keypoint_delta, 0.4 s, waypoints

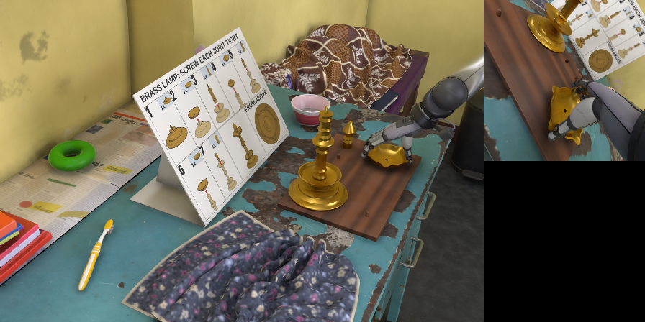R 358 709 1069, 3 100 -1, -97 3 23, 81, tips 2 2 105, 18 109 91, -1 103 100, -20 98 96. Base. Camera 734, 0 55 83, 100 -1 0

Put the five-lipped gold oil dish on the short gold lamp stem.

R447358463496501501505500499t498516501i500500499m502495502r501492503 B500500500
